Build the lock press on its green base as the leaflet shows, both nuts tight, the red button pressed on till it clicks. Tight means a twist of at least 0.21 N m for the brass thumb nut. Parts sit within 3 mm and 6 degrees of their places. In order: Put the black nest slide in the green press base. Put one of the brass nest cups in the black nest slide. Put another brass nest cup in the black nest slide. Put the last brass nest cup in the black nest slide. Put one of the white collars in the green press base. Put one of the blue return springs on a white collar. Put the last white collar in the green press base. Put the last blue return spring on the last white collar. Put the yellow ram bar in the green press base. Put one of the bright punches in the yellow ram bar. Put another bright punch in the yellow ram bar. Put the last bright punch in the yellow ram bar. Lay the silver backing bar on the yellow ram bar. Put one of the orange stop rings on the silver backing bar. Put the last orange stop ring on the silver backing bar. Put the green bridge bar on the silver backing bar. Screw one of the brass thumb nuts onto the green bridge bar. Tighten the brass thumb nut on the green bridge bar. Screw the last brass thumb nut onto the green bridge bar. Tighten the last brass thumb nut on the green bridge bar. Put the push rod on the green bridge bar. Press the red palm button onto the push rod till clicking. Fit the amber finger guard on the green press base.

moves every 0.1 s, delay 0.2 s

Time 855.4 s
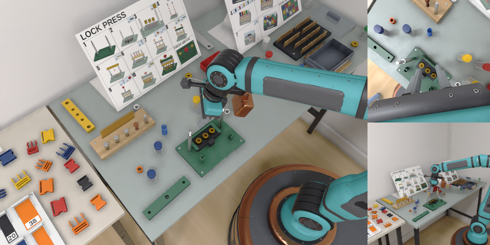C557 R514706388475597499495500600035

R556497541501511505500
R561509527501511505500
R558527516501510504500
R545545510501510503500
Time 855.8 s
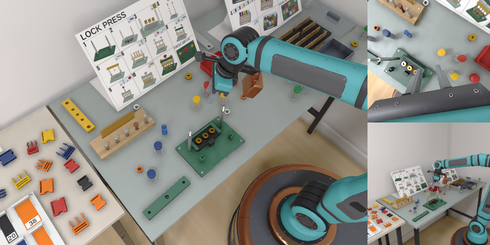C557 R524703406470595501506501600035

R531558506501509503500
R518557503501507502500
R510547501501505502500
R505531500501503501500
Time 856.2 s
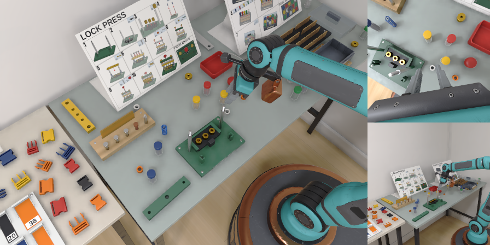C557 R539713410466594505517501599035

hold
hold
hold
hold
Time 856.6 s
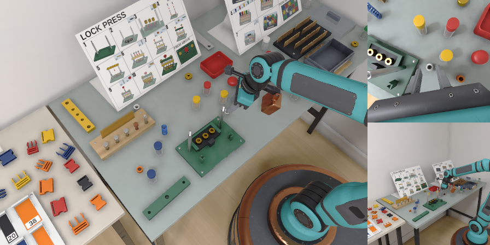C557 R542726411464593507521500598035

hold
R501503499
R501507499
R501515499
R501519500
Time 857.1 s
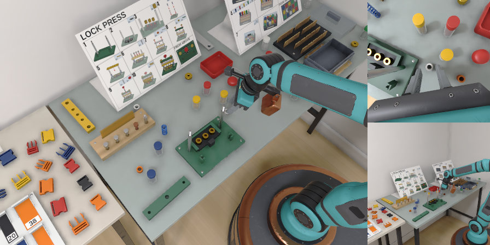C557 R542727411465593508521500598035

R501519500
R502516500
R501510499
R501506499
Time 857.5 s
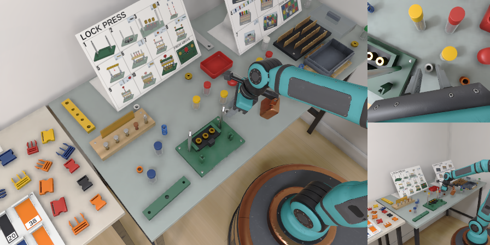C557 R542733411465593507521500598035

hold
hold
hold
R501499500500500500465
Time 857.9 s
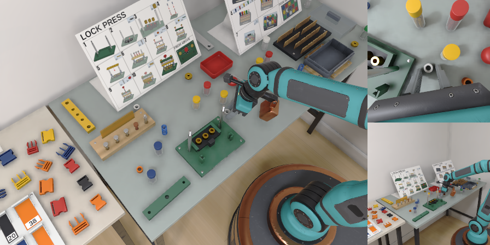C557 R542735410465593508521500598035

hold
hold
hold
hold
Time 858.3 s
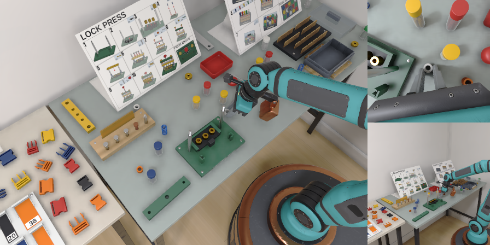C557 R542735410465593507521500598021

hold
R500493499
R500485499
R500470499
R500457498
R499445497
R498438494500498500500
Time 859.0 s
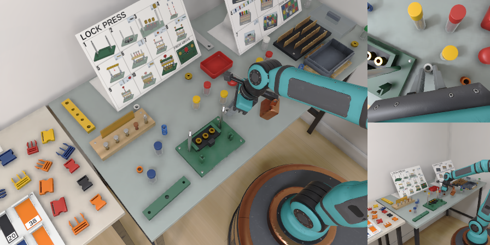C557 R542732410465593507521500598021

R496435489500489500500
R493435483500477500500
R490441476500465500500
R486448470499458500500
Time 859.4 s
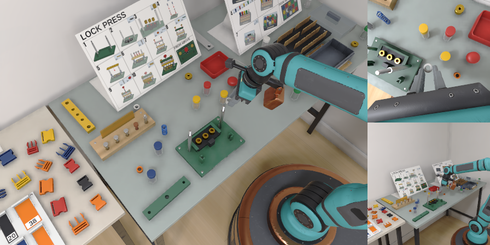C557 R541714409465593507519500598021

R485460466499459500500
R485473466499465501500
R489489473499474501500
R493501482499483501500
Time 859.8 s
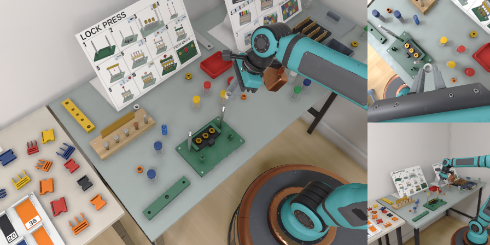C557 R537697401465594493480500598021

R497506491
R499505496500496500500
hold
hold
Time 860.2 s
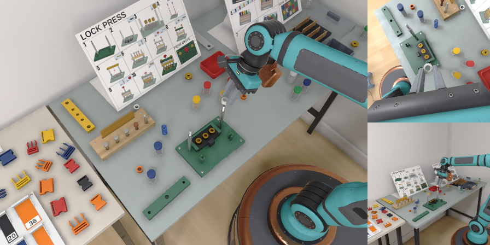C557 R534695394467593485458500591021

hold
R501503500
R501507500
R501511500
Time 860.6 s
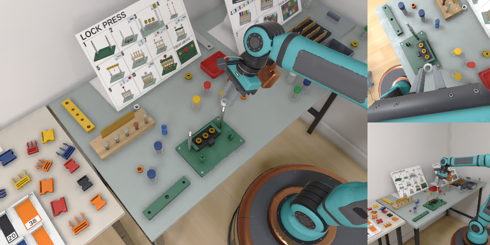C557 R534696394468593484457500590021

R501513500
R501515500
R501517500
R501518499
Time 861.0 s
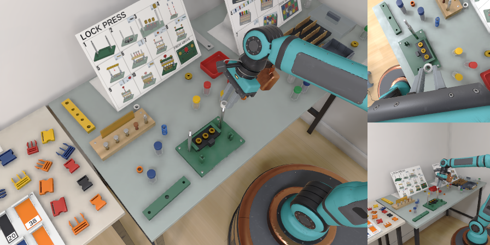C557 R534699394468593484457500590021

R501518499
R501519499
R501521500
R501526500
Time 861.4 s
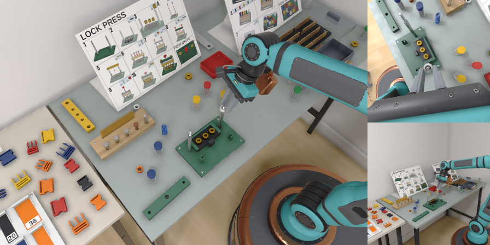C557 R534705394468593484457500590021

R501529500
R501533499
R501533499
R501534499
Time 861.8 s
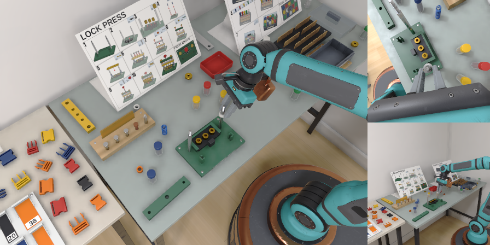C557 R534713394468593484457500590021

R501533500
R501532500
R501529500
R501522499
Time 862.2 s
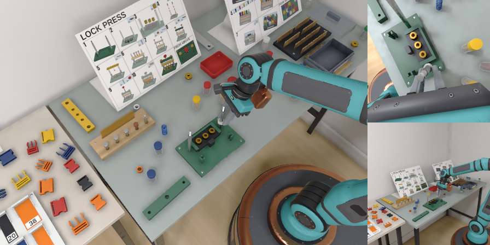C557 R534724394468593484457500590021

R501514499
hold
hold
hold
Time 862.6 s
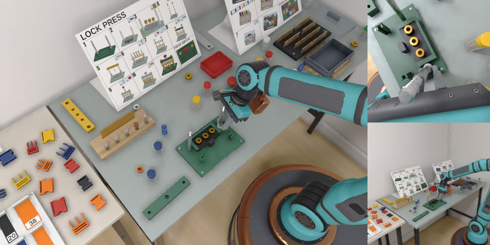C557 R534731394468593484457500590021

R501500500500500500510
hold
hold
hold
R500498499
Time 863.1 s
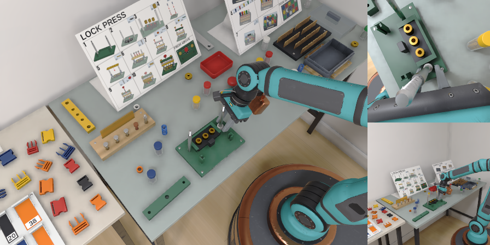C557 R534732394468593484457500590031

R500491499
R500482499
R501469500
R501459500
R501452500
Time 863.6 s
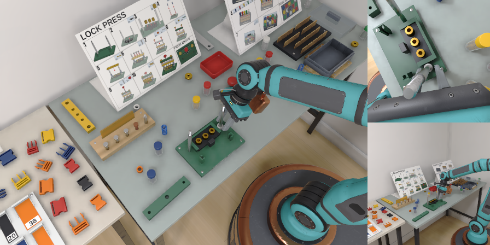C557 R534730394468593484457500590031

R501449500
R500448500
R500449499
R499450499
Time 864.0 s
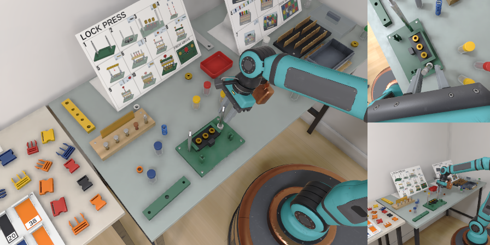C557 R534715394468593485457500590031

R495453499
R480465498
R462482496
R445502494
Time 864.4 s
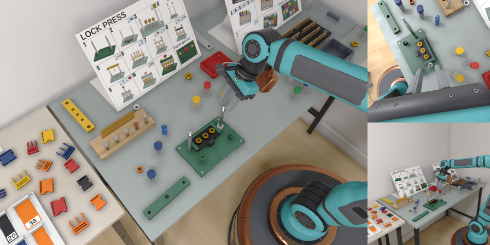C557 R534701394468593485457500590031

R435517494
R433525493
R436529493500497501500
R446527493500485500500
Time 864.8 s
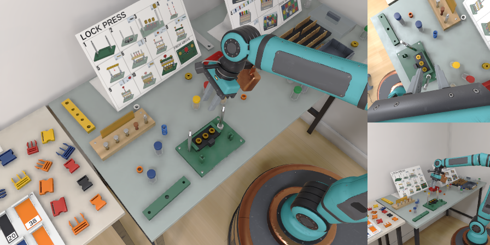C557 R517700393468594485457500590031

R458523493501470499500
R469518494502457498500
R477515495503450498500
R481512496503447498500
